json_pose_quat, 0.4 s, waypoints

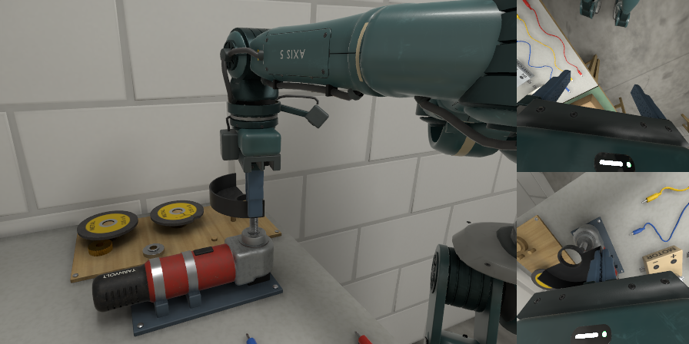R 180 -484 151, 0 0 -100, 87 50 0, 2. L 337 25 338, 0 0 -100, 1 100 0, 110. Base. Camera 598 -338 363, -89 -30 -34, -32 95 0
{"right": {"position": [0.180, -0.484, 0.151], "rotation": [0.000, 0.501, 0.865, 0.000], "gripper": 0.002}, "left": {"position": [0.337, 0.025, 0.338], "rotation": [0.001, 0.006, 1.000, 0.000], "gripper": 0.110}, "base": [0.000, 0.000, 0.000]}

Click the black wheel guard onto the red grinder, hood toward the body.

{"right": {"position": [0.196, -0.470, 0.121], "rotation": [0.003, 0.495, 0.869, -0.003], "gripper": 0.000}}
